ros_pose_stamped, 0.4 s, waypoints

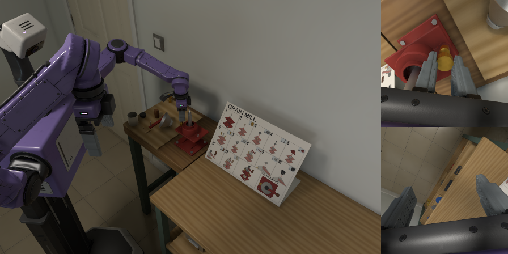R 353 -234 601, 0 0 -100, 0 100 0, 94. L 479 397 156, 0 0 -100, -15 99 0, 25. Base. Camera 606 -742 1085, -6 75 -66, 100 7 -1
right_pose: {position: {x: 0.3534, y: -0.2335, z: 0.6010}, orientation: {x: -0.001, y: 1.000, z: 0.001, w: 0.001}}
right_gripper: {position: 0.0940}
left_pose: {position: {x: 0.4790, y: 0.3968, z: 0.1561}, orientation: {x: -0.076, y: 0.997, z: 0.000, w: 0.002}}
left_gripper: {position: 0.0249}
base: {forward: 0.0000, left: 0.0000, turn_left: 0.000}

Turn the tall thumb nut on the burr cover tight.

right_pose: {position: {x: 0.3539, y: -0.2330, z: 0.6009}, orientation: {x: -0.002, y: 1.000, z: 0.001, w: 0.001}}
left_pose: {position: {x: 0.4781, y: 0.3968, z: 0.1540}, orientation: {x: -0.067, y: 0.998, z: 0.000, w: 0.002}}
left_gripper: {position: 0.0399}
base: {forward: 0.0001, left: 0.0000, turn_left: 0.000}
